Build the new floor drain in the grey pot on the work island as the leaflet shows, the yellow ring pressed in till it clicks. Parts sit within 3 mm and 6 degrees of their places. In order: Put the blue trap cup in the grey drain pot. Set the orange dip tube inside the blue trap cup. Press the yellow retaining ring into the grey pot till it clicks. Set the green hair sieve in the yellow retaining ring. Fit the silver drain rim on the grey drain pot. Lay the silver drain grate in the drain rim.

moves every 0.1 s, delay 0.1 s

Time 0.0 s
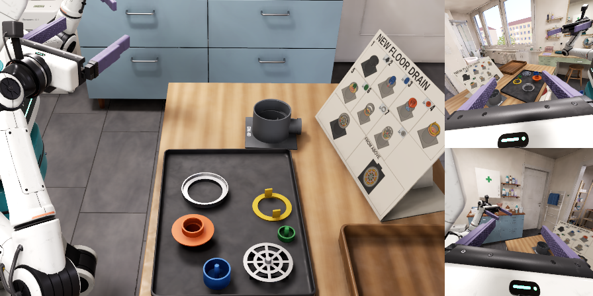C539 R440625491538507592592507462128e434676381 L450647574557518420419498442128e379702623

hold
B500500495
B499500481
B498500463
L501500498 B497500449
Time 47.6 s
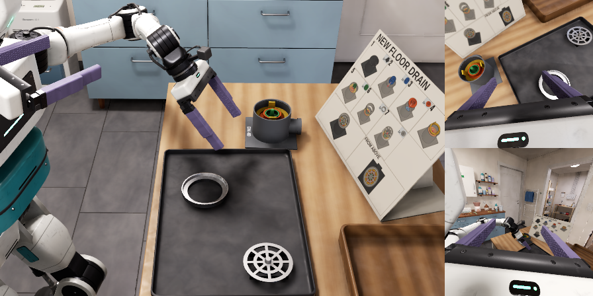C539 R435626468562507578578507437128e397676365 L503709519556581480466501406128e440676600

L467520465500513502500
L470518469500511502500
L476514476500508501500
L484509483500506501500e505501493
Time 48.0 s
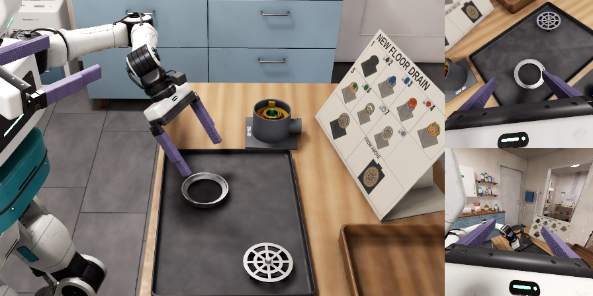C539 R435626468562507578578507437128e397676365 L489718504549582471448500414128e444680596

L491506490500504501500
L496502496
hold
hold
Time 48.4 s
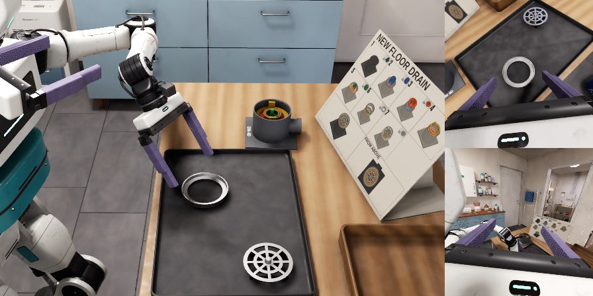C539 R435626468562507578578507437128e397676365 L484720498547582468443500418128e445680593

hold
hold
L505504497
L511508493
L516512489
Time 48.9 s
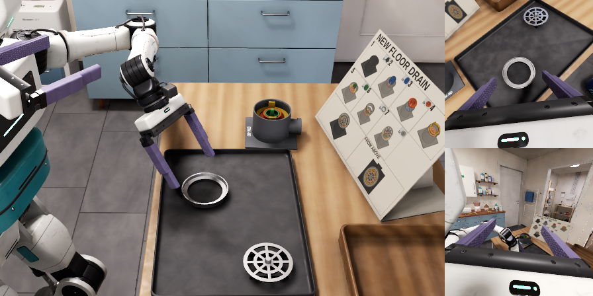C539 R435625468562507578578507437128e397676365 L485721498546582468443500418128e445681593

L518514487
L515515490
L510514494
L504512497500500500500
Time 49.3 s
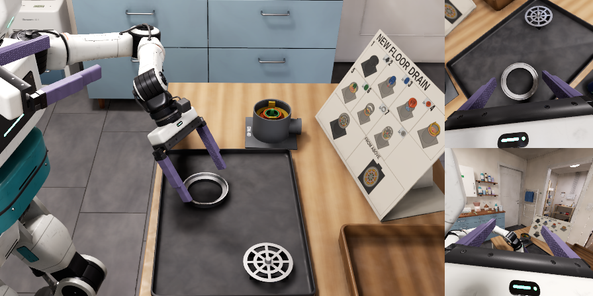C539 R435626468562507578577507437128e397676365 L493729493546583468443500418128e448685588

L501510499
L500507500
L500503500500500500460
L500501501500500500460
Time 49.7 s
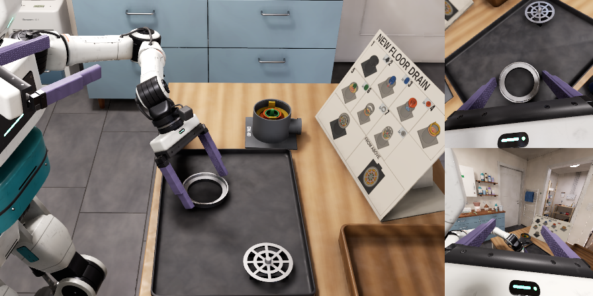C539 R435626468562507578578507437128e397676365 L493732493546583468443500418128e448686587

L500501500500500500460
hold
L500500500500500500460
L500500500500500500490
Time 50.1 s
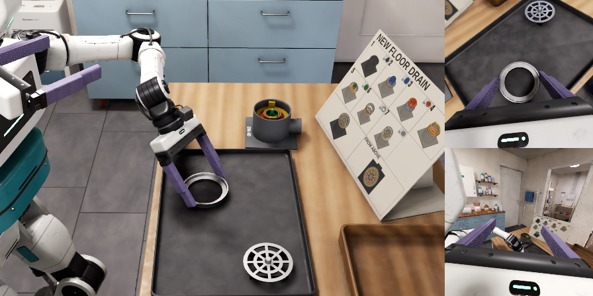C539 R435626468562507578578507437128e397676365 L493732493546583468443500418111e448686587

L500500500500500500490
L500500500500500500490
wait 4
L500492500
L501483501
L502471502
L504463505500498500500
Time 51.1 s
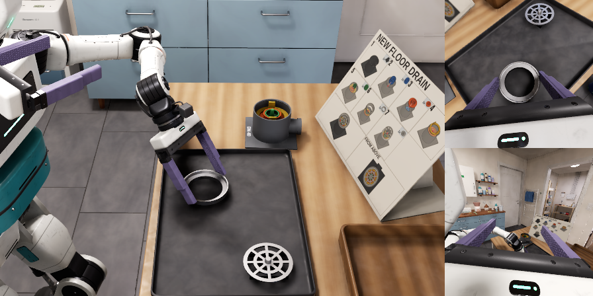C539 R435626468562507578578507437128e397676365 L493729493546583468443500418111e448685587

L509460513500495500500
L517461522500492500500
L524471533500488500500e495483512
L528482539500486499500
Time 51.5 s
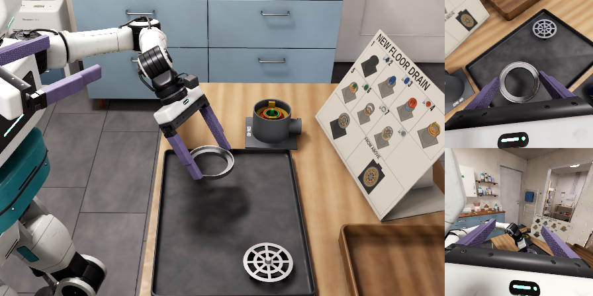C539 R435625468562507578578507437128e397676365 L497712499548583471449500414111e449678588

L531491543500485499500
L532497544500484500500
L532499544500484500500
L531499544501485499500
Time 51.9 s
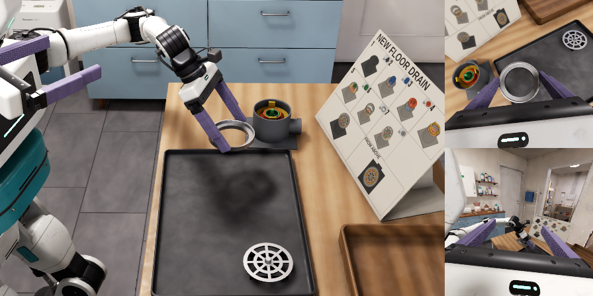C539 R435625468562507578578507437128e398676365 L511707517553583483470499405111e445674594

L530499544501485499500
L530499543500484500500
L527499539500486500500
L523498533500489499500
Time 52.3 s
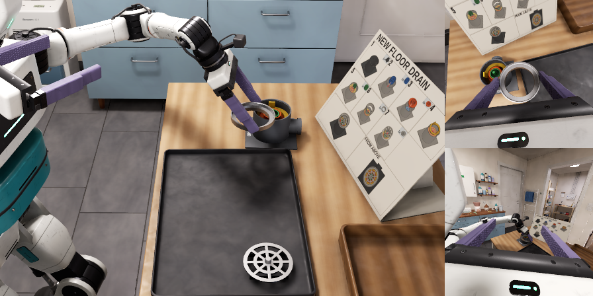C539 R435625468562507578578507437128e398676365 L525707537555583496494500400111e444674596

L517498523500491499500
L510498515501494499500
L505499507
hold
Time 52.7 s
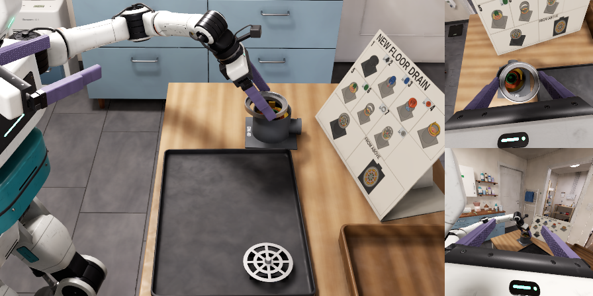C539 R435626468562507578577507437128e398676365 L532706548556583504508500400111e444674596

hold
hold
hold
L502502504
L506504509
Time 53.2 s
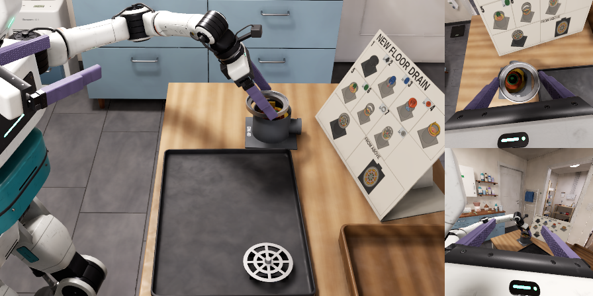C539 R435626468562507578578507437128e398676365 L533707549556583505508500400111e444674596

L509507513
L509509514
L506509511e497499504
L503509505
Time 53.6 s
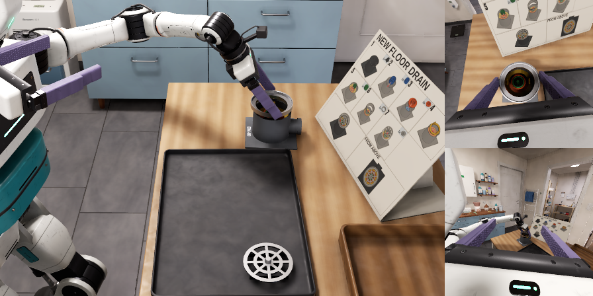C539 R435626468562507578578507437128e398676365 L537711555556583505508500400111e443675598

L501508502
L500508500
L500504500
hold
